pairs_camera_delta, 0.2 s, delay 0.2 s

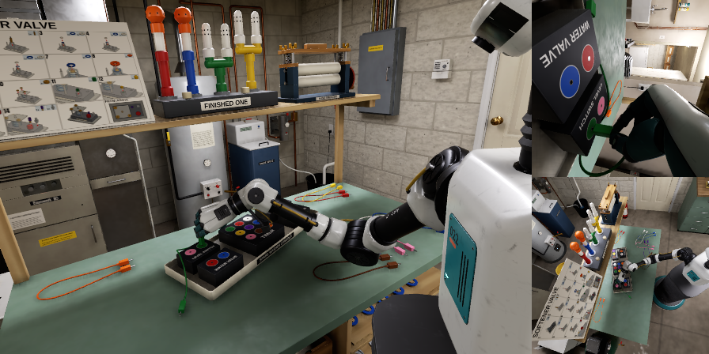R -197 173 915, -60 48 64, -62 22 -75, 0, tips 15 38 124, 16 54 125, 7 45 64, -10 42 57, -21 41 52. Base. Camera 547, -6 -94 -32

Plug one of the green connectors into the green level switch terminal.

position x=+2 y=+8 z=+5 rotation rx=-0.1 ry=+0.1 rz=-0.2 thumb thumb_x=+2 thumb_y=+17 thumb_z=-7 index index_x=+3 index_y=-17 index_z=-8 middle middle_x=+0 middle_y=+0 middle_z=-1 ring ring_x=+0 ring_y=+1 ring_z=-1 little little_x=+0 little_y=+0 little_z=-1
